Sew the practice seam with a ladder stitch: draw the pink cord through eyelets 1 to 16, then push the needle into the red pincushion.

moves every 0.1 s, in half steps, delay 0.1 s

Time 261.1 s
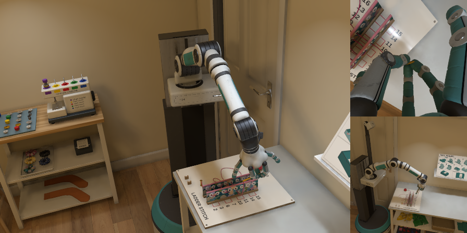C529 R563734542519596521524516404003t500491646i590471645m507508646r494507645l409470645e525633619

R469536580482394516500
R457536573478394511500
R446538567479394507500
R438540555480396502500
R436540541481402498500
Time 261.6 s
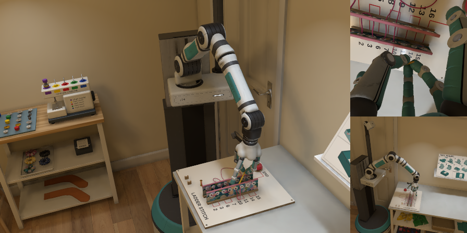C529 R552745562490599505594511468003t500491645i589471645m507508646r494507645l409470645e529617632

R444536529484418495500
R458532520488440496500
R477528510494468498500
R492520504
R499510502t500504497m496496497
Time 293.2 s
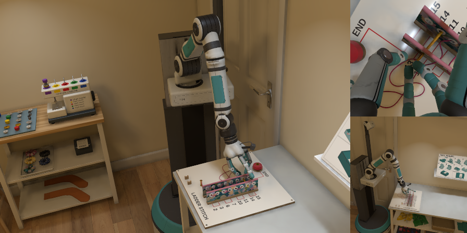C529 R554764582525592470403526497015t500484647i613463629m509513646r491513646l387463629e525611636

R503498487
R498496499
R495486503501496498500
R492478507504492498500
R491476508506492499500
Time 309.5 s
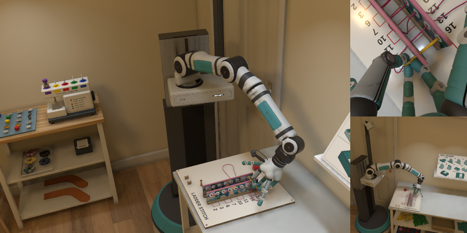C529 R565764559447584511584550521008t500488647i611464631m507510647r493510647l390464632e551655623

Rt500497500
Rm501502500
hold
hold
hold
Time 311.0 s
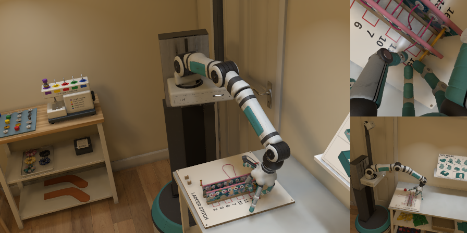C529 R563764554474592528596526502015t500485647i613463629m509513646r491512646l390464631e541657617

R489498533503500500500
R493496522
hold
R501484498497496500500
R508466493493488499500
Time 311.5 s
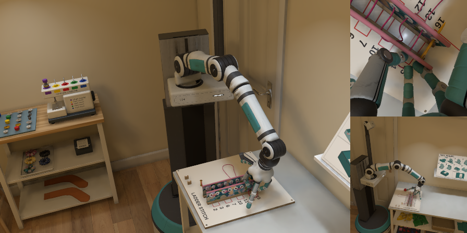C529 R561764559475592530597526503014t500485647i613463629m509513646r491512646l390464631e540651618

R512456507484474500500
R509460530478460503500
R505462545475454503500
R498472557473454504500
R488488570473452504500
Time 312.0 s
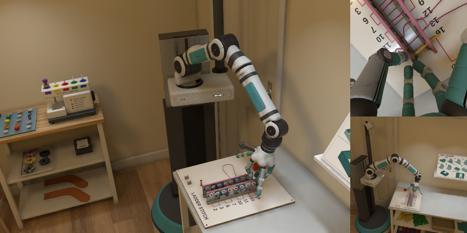C529 R564754564468595503591530528014t500485647i613463629m509513646r491512646l390464631e543631628

R482498578475452506500
R482514570479458504500
R487532558483466502500
R490542535489478501500
R496542512
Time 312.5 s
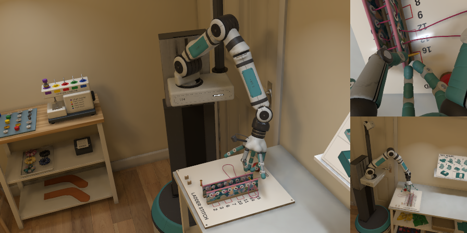C529 R561758581470591471574541554014t500485647i613463629m509513646r491512646l390464631e544615642

R494534498
R489520494
R491506498
R494500501
hold
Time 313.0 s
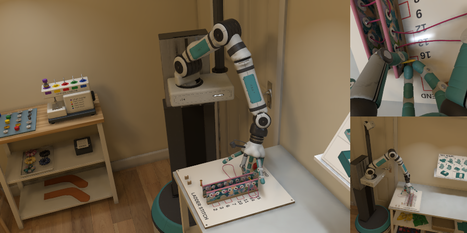C529 R559764580471591470573542554014t500485647i613463629m509513646r491512646l390464631e546619640

hold
Rt500501500l498499498
Rt500504500m498497500r502497500
Rt500505500m497496500r503497500
Rr503497500
Rt500502499i500500501m499498499r501499499
Rt500505497i498501502m498496497r502497498l500501500
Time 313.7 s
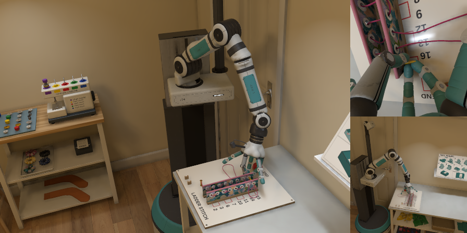C529 R559764580471591470573542554008t500489647i613463629m507510647r493510647l389464631e546619640

Rt500505496i494502505m497496496r503497497l504502503
Rt500503498i494502505m498498498r502498499l505502505
Rt500503499i494502505m498497499r502498499l504501503
R498496506497512495500i494502505m498497499l502500501
R497496510493526489500t500504498i494502505l502500502
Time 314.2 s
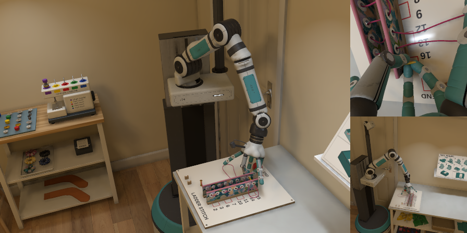C529 R559764580471591470573542554006t500490646i607465634m507510646r493508645l395466637e546619640

R492494519492532488500t500505497i494502504m497496497r503498498l505502503
R489494530492534488500t500505497i494502504m496496497r503497498l506502504
R486494540497522495500t500505497i493502504m495495497r503496497l506502504
R484492549504508501500t500506497i493502504m495495497r504496497l506502504
R482486555513502506500t500505497i493502504m497496497r503497497l505502503
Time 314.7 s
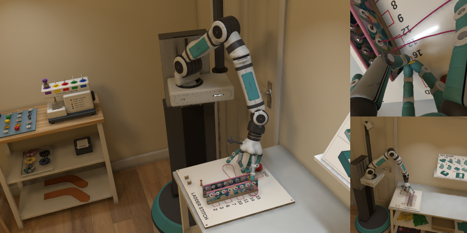C529 R557763586471591472587538531004t500491645i598468641m507509646r494508645l402468641e545616642

R482476555521500506500t500503498i494502503m497497498r503498498
R480460553531500512500t500504498r503497498
R482442552543502516500t500505497m496496497r503496498l502500501
R486426556548508510500t500506496m496495496r504496497
R489416555546516500500t500506497
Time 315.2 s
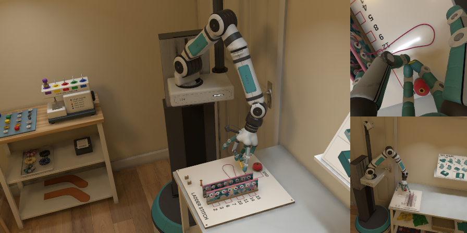C529 R553755602462592494584537539004t500491646i590471645m507508646r494507645l407470644e542610647

R494418546538530494500r504496497
R504430534527546491500
R519462508507568488500
R535494482487586490500
R540510466480596497500
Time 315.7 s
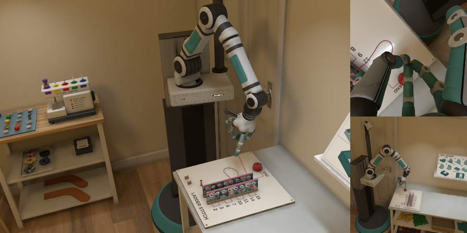C529 R554737613475592531597522513003t500491646i590471645m507508645r494507645l408470644e533603650

R541516458479600501500
R539516451479600504500
R534516445482600506500
R526516439485602509500
R519516434487602510500
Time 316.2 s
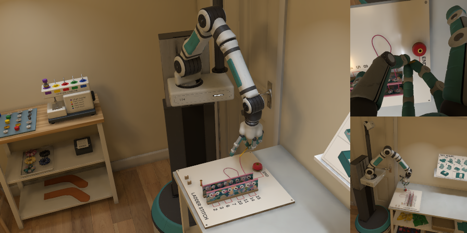C529 R566741600500597524565518426003t500491646i590471645m507508645r494507645l408470644e532606645

R509516433491600511500
R499516433493598512500
R489518433494600513500
R481518434499602514500
R471518436502602514500m495496497r504495497l501501500
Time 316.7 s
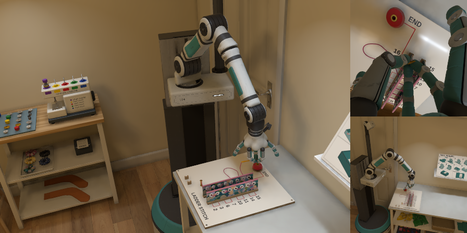C529 R568747580505599512474513404003t500491646i590471645m507508645r494507645l408470644e532613637

R464520443503602512500
R462522455505590509500
R466522465505570507500l502501501
R481520479502542504500
R492520494499518502500
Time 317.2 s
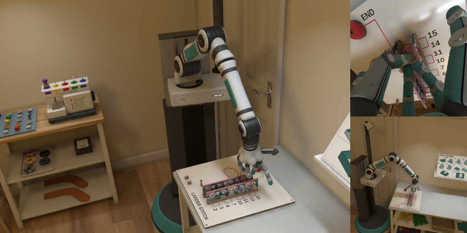C529 R560753565505599513409510460003t500491646i590471645m507508645r494507645l409471645e529622628

R496514502t500505497m496496497
R498504503t500503498m497497498r503497497
Rl499499499
Ri501500500r503497498
Rr502498498
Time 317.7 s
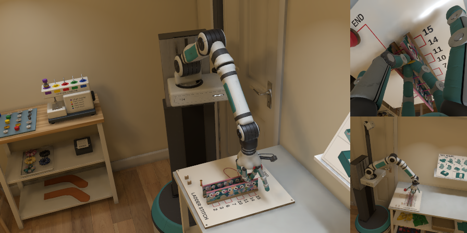C529 R559756564505599512406509467003t500490646i590471645m507508645r494507645l411471645e529624626

Rt500502499m499499499r501499499
Rt500499500i499500500m501500500r500500499l501501501
Rm500501500r500501500
Rt500499500m501501500r500501500
Rt500499500r499501500
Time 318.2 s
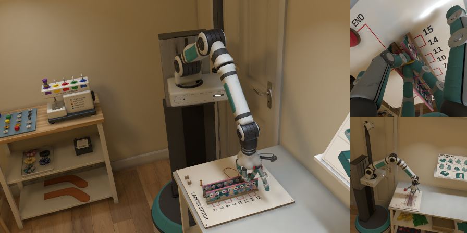C529 R559756564505599512406509467006t500489646i590471645m507508645r493507645l411471645e529624626

Rt500498500m501502500r499502500
Rr499501500
hold
hold
hold
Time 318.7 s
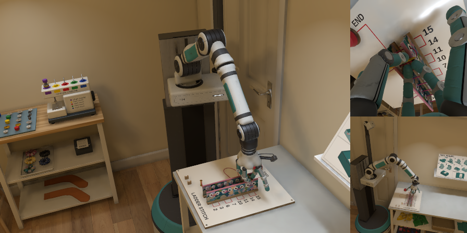C529 R559756564505599512406509467009t500487646i590471645m508510645r492509645l411471645e529624626

hold
hold
R497490510496502502500
R494478521488504503500
R492478529478506505500t500499500i510497495r500502501l490497494
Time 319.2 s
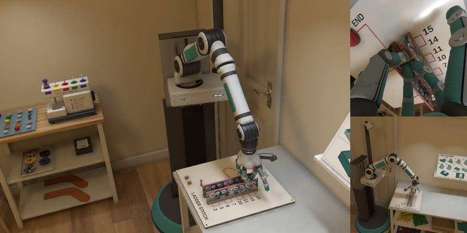C529 R559756565505599511406508468010t500487646i590471645m508510645r492509645l411471646e529623627

R491490534473506509500t500498500i513496492m500501501r499503501l485495491
R493498535470506509500i513496492m500502501l482494488
R494498533468506511500i512496491r499502501l486495490
R493498535471506510500i509497493l491497493
R492502539477504507500i508498494l494498495
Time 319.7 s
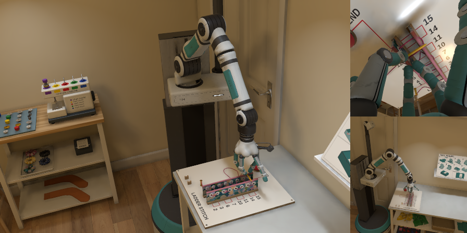C529 R557753573497599485404493473013t500485646i604466636m508512646r491512646l393466634e531611639

R493506538485502503500i505498496
R497502520493502502500
hold
R497498500i501500499
hold
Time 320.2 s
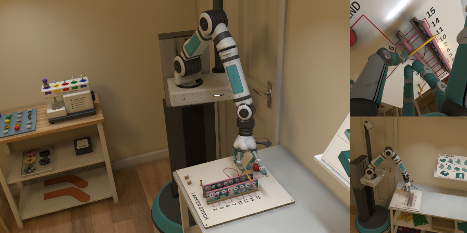C529 R556754579493596473404486476014t500485646i612463630m508512646r491512646l388464630e533608643

hold
R499508502
R502516501
R502516501
R499510502
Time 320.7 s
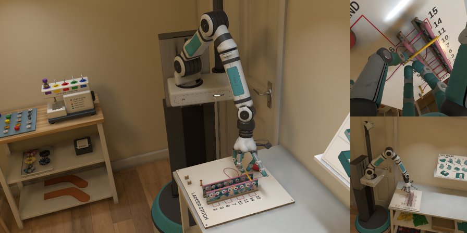C529 R556757579492596473404486477014t500485646i613463629m508512646r491512646l388464630e534609642

hold
R496500502
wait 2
R499498502t500501500m500499500r501499500
Rt500504500m498496500r503497500
hold
Rt500501500m499499500r501499500
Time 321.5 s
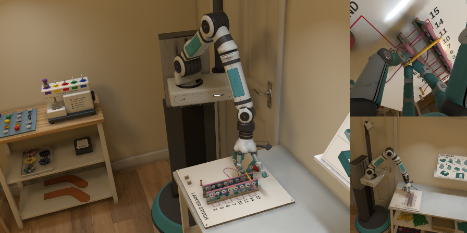C529 R556758579492596473404486477012t500486646i613463629m508511646r492511646l388464630e534610641

Rt500504498i498501502m497497498r502496498l502500502
Rt500501500i500499500m499500500r500499500l499500499
Rt500503499i499500501m498498499r502498499l501500501
Rt500505497i496501504m496496497r504496497l503501502
Rt500508496i494502505m495493496r505494496l505502505
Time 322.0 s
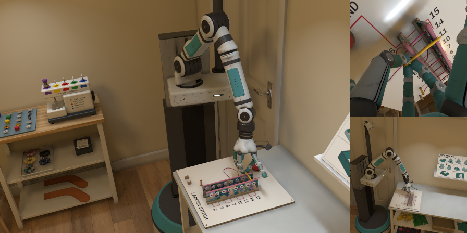C529 R556758579492596473404486477006t500489646i613463629m507509647r493509647l389464631e534610641

R499498502i494502505m495494496l506502505
R499496502i494502505l506502505
R499482502501500498500i494502505l506502505
R499464502502500497500i494502505l506502504
R502442501505498494500i494502504l505502504
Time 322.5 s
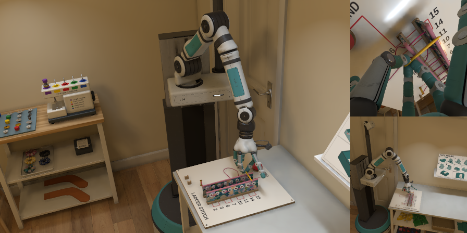C529 R556757579493596474404486476004t500491646i604466637m506508646r493508646l396466637e534609642

R504424501509496489500i498501502
R504404501511496486500t500506497i499501501l503501502
R506384499510496487500i498501501l500499500
R504372501505496491500i499500501l499499499
R502370501499498494500l500500499
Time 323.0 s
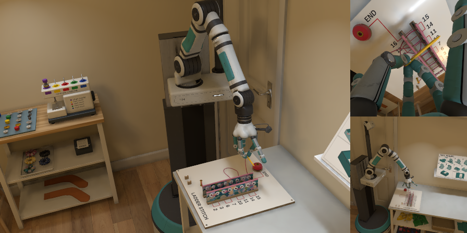C529 R558734579503598481404497473004t500491646i599468641m506508646r493508646l402468641e524598653

R500370503495498496500t500505497i499500501m496495497l500501500
R499372502494500498500i500501500r504496497l503501502
R498372503492500497500i501500499m496496497l505502503
R498372503490500497500l503501502
R496372502487500497500t500504497
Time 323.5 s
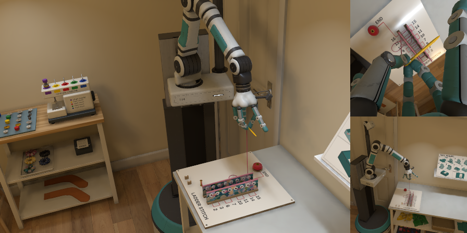C529 R559698579507597476404500472004t500491646i597469642m507508646r493508646l404469642e514587674

R498372503485500496500l501500500
R496374505485500496500l501500500
R496372505484500495500t500506497m495495497r505495497
R496376502484500495500t500507496m495494496r505494496l502501501
R496382502485500496500l503501501
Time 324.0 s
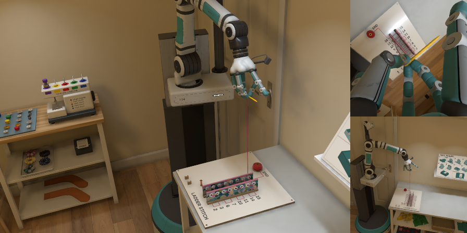C529 R559662580511592463404500471004t500490645i595469643m506508646r493508646l406469643e505584691

R498406503490500497500
R499436502492500497500m495495496r505495496l503501501
R495478503498496503500t500506497
R487524507504490514500
R479568514510482529500
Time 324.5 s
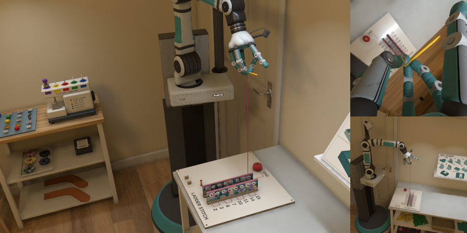C529 R558641580513588455405499470003t500490645i595469643m506507646r493508646l410471644e502584698

R471600520516476541500r504495497
R466616527518466548500m496495497r504496497
R466624529520458549500m496496497
R468628534519452551500t500505497
R473628534515448552500
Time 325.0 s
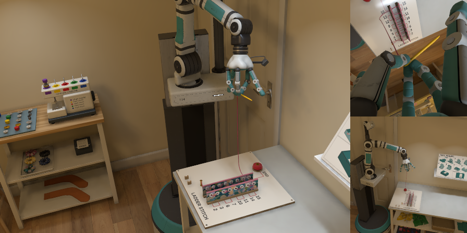C529 R550669586488594469423472443004t500490646i595469643m506508646r493508646l410471645e506584690

R485628532514440550500
R500628526517432546500
R515624520516426544500
R529620515516422544500
R541614510516420541500
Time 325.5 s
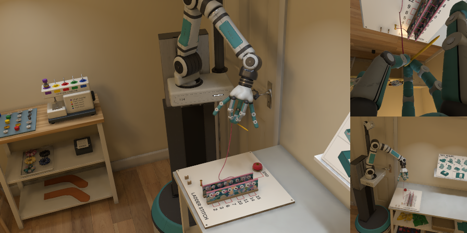C529 R548705593464587467488460409004t500490646i595469643m506508646r493508646l410471645e519588676

R552608503514418540500
R558598498513418538500
R565590493510420539500
R558580495505430535500
R542570502502442530500
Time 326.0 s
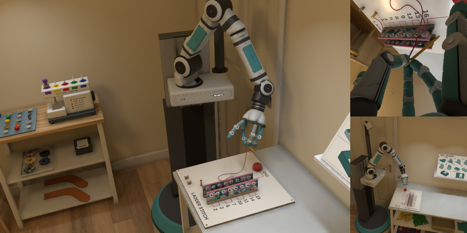C529 R563734593463577448568484428004t500490646i595469643m506508646r493508646l410471645e543601662

R528554507499456520500
R515540510497468513500
R507524508497482508500
R501508506499494502500
R499498502
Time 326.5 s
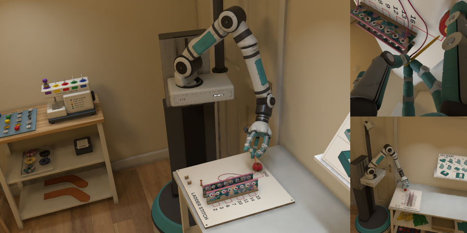C529 R571749594471570435591500459004t500490646i595469643m506508646r493508646l410471645e555611658

hold
hold
hold
hold
hold
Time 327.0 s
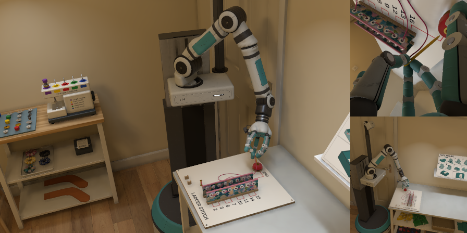C529 R571749594471571435592500460004t500490646i595469643m506508646r493508646l410471645e555611658

hold
hold
hold
hold
hold
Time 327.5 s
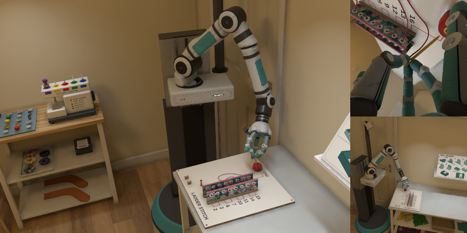C529 R571749593471571435591500460004t500490646i595469643m506508646r493508646l410471645e555611658

hold
hold
hold
hold
hold
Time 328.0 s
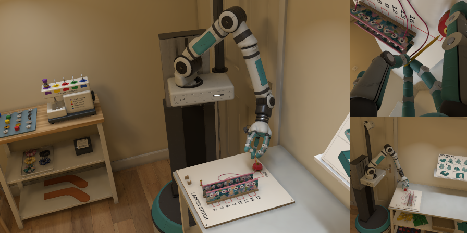C529 R571749593471571435591500460004t500490646i595469643m506508646r493508646l410471645e555611658

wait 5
R499504504500502500500
R502512507501506498500
R504514508501506498500
R504514508500504500500
R501512508500502500500
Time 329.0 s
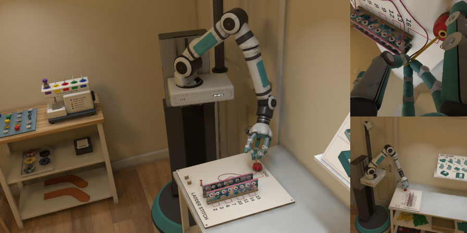C529 R572751595469571437590500456004t500490646i595469643m506508646r493508646l410471645e557613658

R501510508
hold
hold
hold
hold
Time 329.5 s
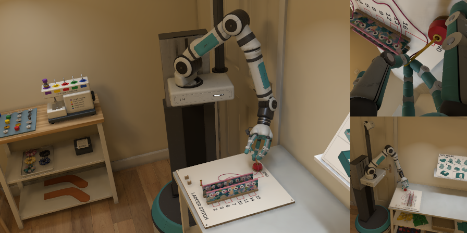C529 R573753596469571437590500456004t500490646i595469643m506508646r493508646l410471645e559615658

hold
R501494511509500495500
R504490524520500491500
R504492527530500485500
R505494522535500482500
R503496515536500483500
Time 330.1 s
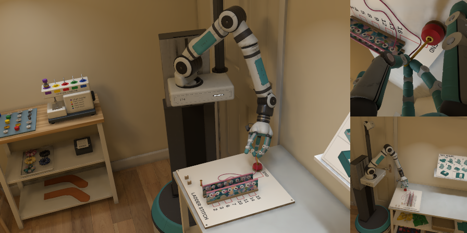C529 R574753600474581447590500456003t500491645i595469643m506507646r493508646l410471645e554610659

R503500510536500483500
R500502503535500482500
R498504499534500483500
R497506498532500485500
R496506499530500485500t500503499m499499500r503496498
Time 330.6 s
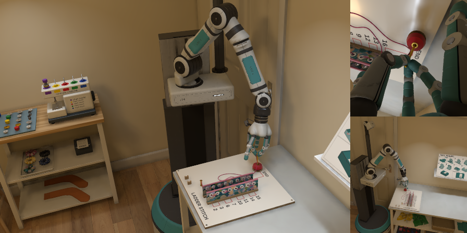C529 R575754602489597478590500456001t500491645i595469643m504505645r494508646l410471645e544606654

R497504500519500489500i506498496m499500500r502497498l498499499
Rt500502499l497499499
Ri507498495l496499498
Ri506498496r502497499l495498498
Rt500502499i504498497m500501500l495498497
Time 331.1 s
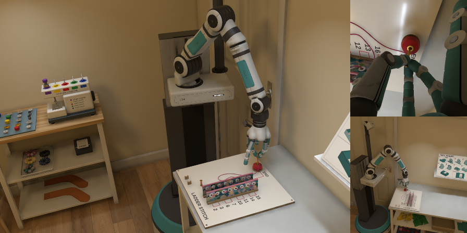C529 R575755602496600492590500456001t500491645i599468641m504505645r494508646l408470644e541607650

Rt500501500i507498495r501498499l494498496
Rt500497500i507498494m503504501r499501499l490497493
Rt500495501m504506502r497504500l487496491
Rt500494501i505498496m504506502l489496492
Rt500496501l492497493
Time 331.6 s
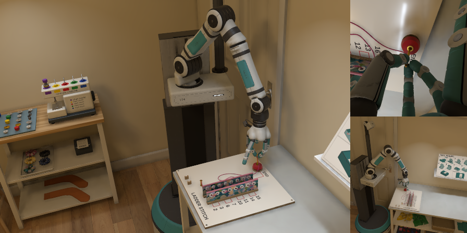C529 R575755602496600492590500456007t500488646i604466637m507508646r493510646l395466636e541607650

Rm501502500
Ri504499497
Ri504499497l497499497
Ri504499496
Ri503499497
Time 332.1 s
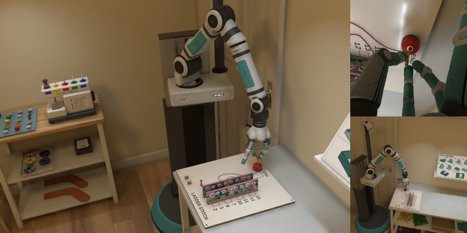C529 R575755602496600492590500456014t500484647i610464632m509512647r491512647l389464631e541607650

Ri503499497
hold
Ri504499496
hold
R497496500i503499497
R496492499501500498500
R494488495
R494490495
hold
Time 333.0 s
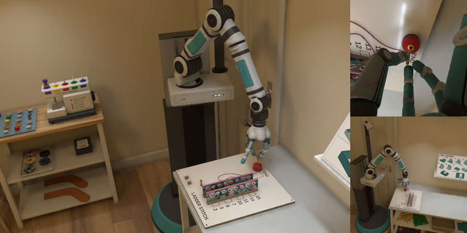C529 R575754602497600492590500456014t500484647i611464631m509512647r491512647l388463630e540606650

hold
Rt500501500i502499498l499500499
Rt500505500m498497500r502497500
Rt500505500m497496500r503496500
Rt500506500m497496500r503496500
Rt500506500m497496500r503496500
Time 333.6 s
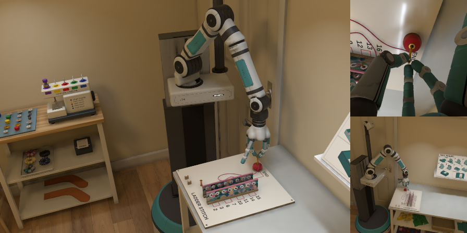C529 R574753601497600492590500456008t500489647i613463629m507510647r493510647l389464631e540606650

Rt500506500m496495500r504495500
Rt500501500m497497501r505494502
Rt500509495i499500500m494492495r507492497l499500499
Rt500521486i497501503m488484487r512484486l501500501
Rt500530477i494502505m483478479r517478476l504501503
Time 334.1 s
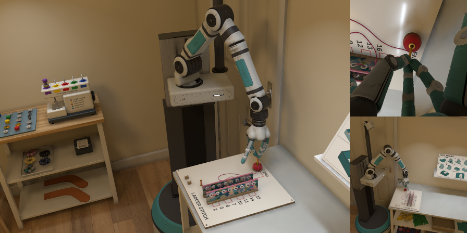C529 R574753601497600492590500456000t500492648i611464631m506507648r495506650l390464632e540606650

Rt500527480i493502506m485480482r515480479l507502505
R499498504t500522485i493502505m487483486r513483484l506502505
R501498508i494502505r513483485l506502505
R502502507i495502504l506502504
R501506506i495502504l504501503
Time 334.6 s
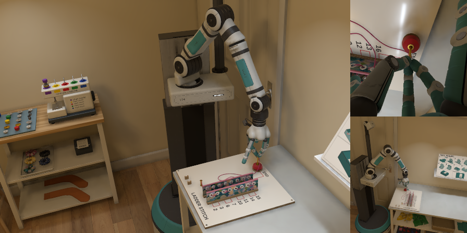C529 R575753602497600492590500456000t500495646i602467638m505507648r494507648l397467638e540606651

R498512503t500522485i498501501r514482485l502501501
R497514500t500525482m486480483r515480482l503501502
R499514502t500527480m484478481r517478480l502501501
R499514502t500528478i497501502m483477479r517477478l503501502
Ri495501503
